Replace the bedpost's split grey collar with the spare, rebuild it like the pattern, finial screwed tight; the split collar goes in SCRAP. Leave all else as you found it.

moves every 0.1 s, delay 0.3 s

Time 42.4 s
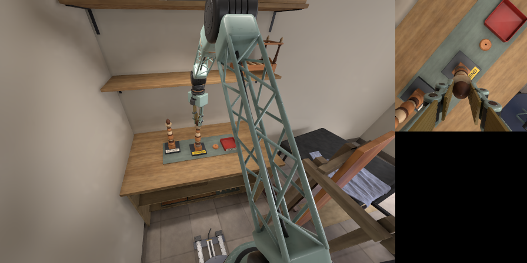C538 R502647467500600500575500434033e523494373

R500500501500458499500
R500500501501458500500
R500500501500458500500
R500500501500458500500
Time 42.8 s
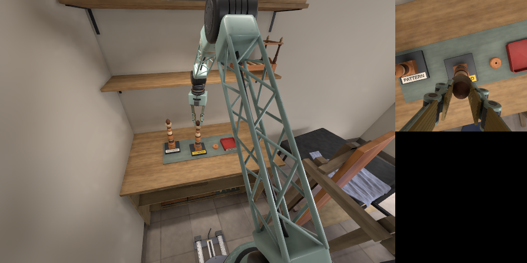C538 R503647467500600500599500489033e523494373

R499500501500458500500
R500499501501458500500
R499499501500457500500
R500499501500458500500
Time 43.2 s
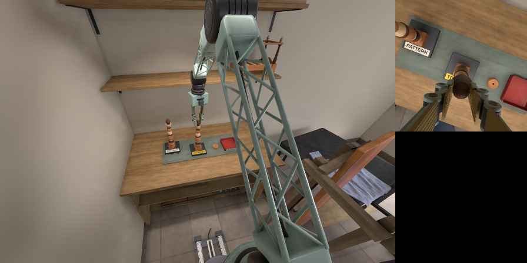C538 R503647467500600500588500548033e523494373

R499499501500458500500
R499499501501458500500
R499499501500458500500
R499499501500458500500
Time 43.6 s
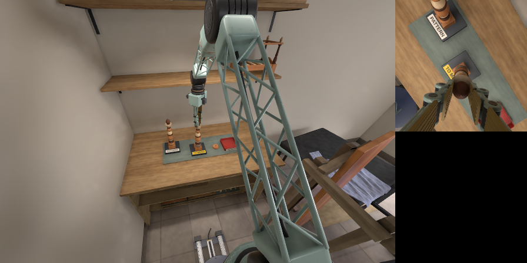C538 R503647467500600500543500590033e523494373

R500499501500458500500
R499499500500458500500
R499499500500458500500
R499499500500458500500
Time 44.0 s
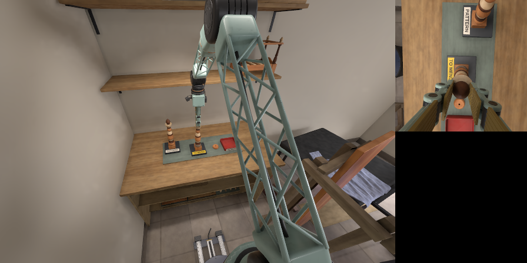C538 R503647467500600500476500597033e523494374

R500499500500458500500
R500499500500458500500
R500499500500458500500
R499499500500459500500
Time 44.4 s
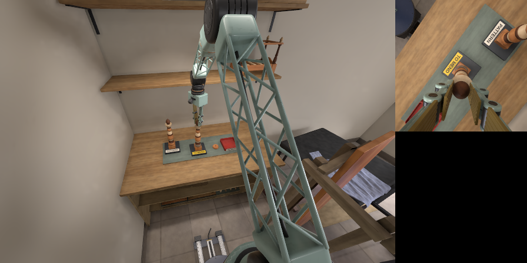C538 R503647467500600500430500571033e523494373

R499499500500462500500
R500499500500469500500
R500499500500483500500
hold
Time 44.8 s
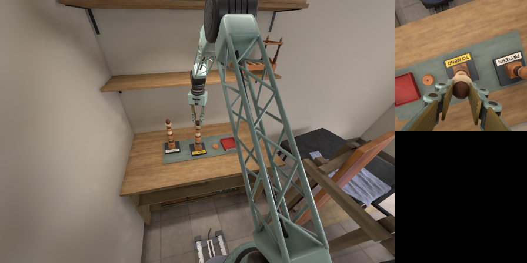C538 R503647467500600500402500519033e523493373

hold
hold
R500501500499504500511
R500501500500511500500
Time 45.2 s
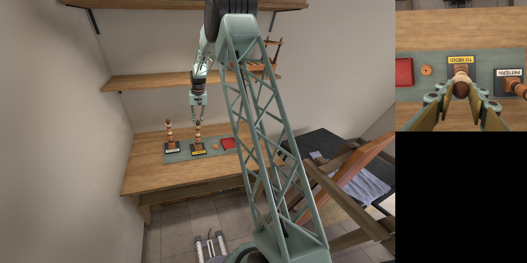C538 R503647467500600501400500498033e523493373

R500500500500524500500
R500499500500536500500
R500500500500542500500
R500501500500543500500
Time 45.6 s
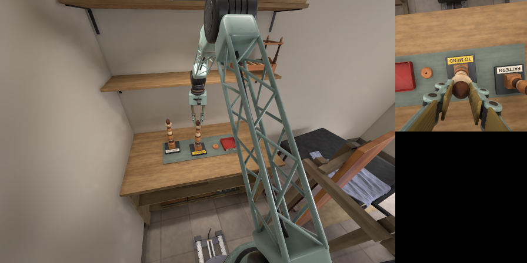C539 R503647467500600500400500509040e523494373

R500500500500542500500
R500500500500542500500
R500500500500543500500
R500500500500543500500
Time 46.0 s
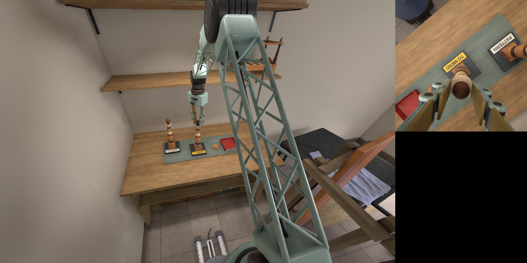C538 R503647467500600500428500569044e523494373

R500500500501543500500
R500501500500543500500
R500500500500543500500
R500499500500543500500
